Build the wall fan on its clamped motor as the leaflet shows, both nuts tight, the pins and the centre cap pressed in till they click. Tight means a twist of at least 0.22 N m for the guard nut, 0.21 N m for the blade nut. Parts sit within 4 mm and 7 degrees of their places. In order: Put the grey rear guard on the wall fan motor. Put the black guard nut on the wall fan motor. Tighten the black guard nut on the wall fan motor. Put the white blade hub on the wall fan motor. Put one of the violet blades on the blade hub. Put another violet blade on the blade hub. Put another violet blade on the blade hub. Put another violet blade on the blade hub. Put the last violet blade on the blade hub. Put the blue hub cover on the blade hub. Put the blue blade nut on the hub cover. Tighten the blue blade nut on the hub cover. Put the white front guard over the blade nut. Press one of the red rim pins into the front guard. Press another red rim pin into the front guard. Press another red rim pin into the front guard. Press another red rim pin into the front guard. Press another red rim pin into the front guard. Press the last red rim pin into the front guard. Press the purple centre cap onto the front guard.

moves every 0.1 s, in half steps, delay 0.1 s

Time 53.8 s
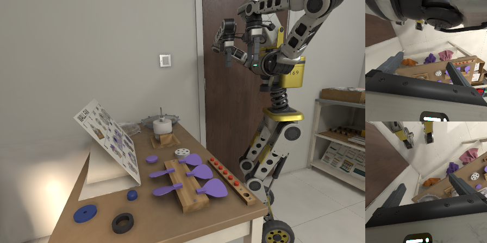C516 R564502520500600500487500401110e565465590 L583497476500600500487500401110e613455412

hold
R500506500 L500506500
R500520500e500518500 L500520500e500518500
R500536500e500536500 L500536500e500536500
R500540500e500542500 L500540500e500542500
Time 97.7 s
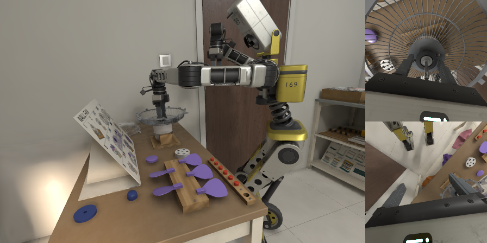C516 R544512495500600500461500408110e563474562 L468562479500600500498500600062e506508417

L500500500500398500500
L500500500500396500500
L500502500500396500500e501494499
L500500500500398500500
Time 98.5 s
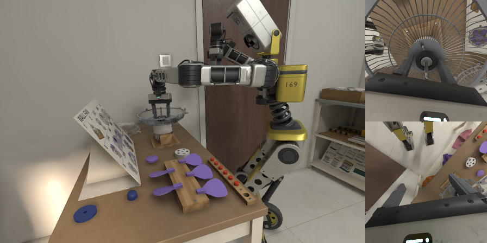C516 R544512495500600500461500408110e563474562 L468562479500600500400500507062e506507417

L500500500500398500500
L500500500500398500500
L501502499500398500500
L500500500500398500500e501494499
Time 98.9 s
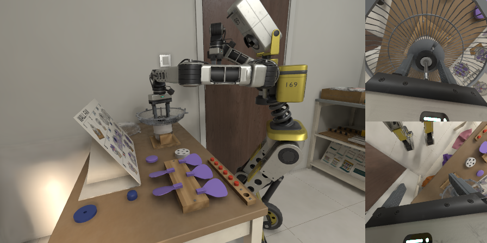C516 R544512495500600500461500408110e563474562 L468562479500600500424500435062e506506417

L500500500501398499500
L500500500500398500500
L500500500500398500500
L500500500500398500500e501494499
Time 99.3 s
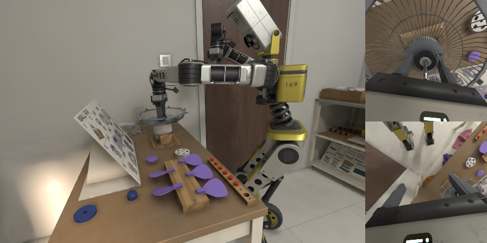C516 R544512495500600500461500408110e563474562 L468562479500600500493500400062e506506417

L500500500500398500500
L499498501500398500500
L500500500500398500500e501496499
L500500500500398500500
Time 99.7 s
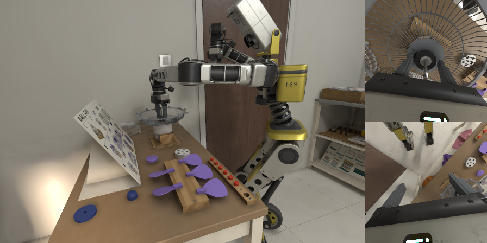C516 R544512495500600500461500408110e563474562 L468562479500600500565500424062e506505417

L500500500500398500500
L500500500500398500500e501494499
L500500500500422500500
L500500500500462500500
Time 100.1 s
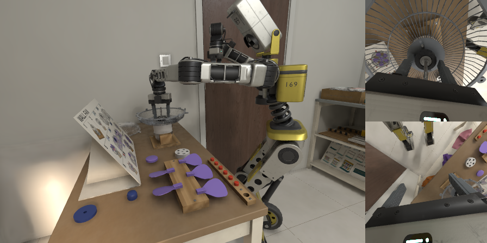C516 R544512495500600500461500408110e563474562 L468562479500600500600500495062e506504417

hold
L500500500
L500500500500502500460
L500500500500502500460
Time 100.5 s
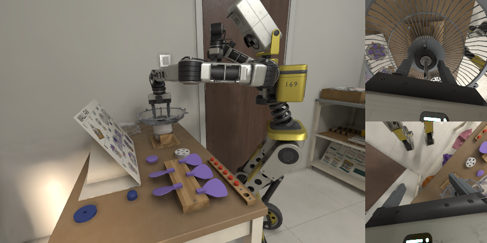C516 R544512495500600500461500408110e563474562 L468562479500600500600500499062e506504417

L500500500500500500460
L503500500500500500490
L503500500500500500490
L503500500500500500490
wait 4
L503500500500544500500
